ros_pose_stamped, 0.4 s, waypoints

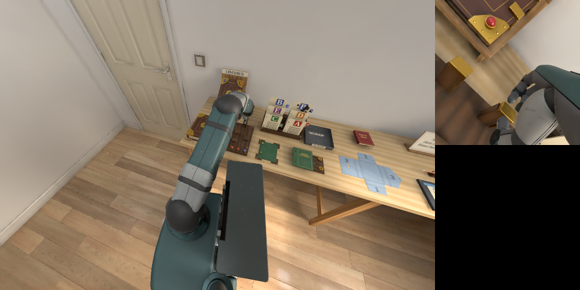R -141 -686 69, -8 2 -100, -19 -98 -1, 15, tips 17 26 106, 17 68 107, 6 43 75. Base. Head -82 52. Camera -50 98 774, 9 -61 -79, -99 -14 0
pose: {position: {x: -0.1406, y: -0.6859, z: 0.0695}, orientation: {x: -0.995, y: 0.093, z: 0.042, w: 0.007}}
gripper: {position: 0.0151}
thumb: {thumb_x: 0.0167, thumb_y: 0.0257, thumb_z: 0.1062}
index: {index_x: 0.0172, index_y: 0.0681, index_z: 0.1075}
middle: {middle_x: 0.0062, middle_y: 0.0434, middle_z: 0.0746}
base: {forward: 0.0000, left: 0.0000, turn_left: 0.000}
head: {pan: -1.430, tilt: 0.906}

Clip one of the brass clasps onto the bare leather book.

pose: {position: {x: -0.1407, y: -0.6862, z: 0.0689}, orientation: {x: -0.995, y: 0.093, z: 0.042, w: 0.007}}
gripper: {position: 0.0087}
thumb: {thumb_x: 0.0177, thumb_y: 0.0307, thumb_z: 0.1062}
index: {index_x: 0.0182, index_y: 0.0641, index_z: 0.1075}
middle: {middle_x: 0.0062, middle_y: 0.0435, middle_z: 0.0748}
head: {pan: -1.428, tilt: 0.906}
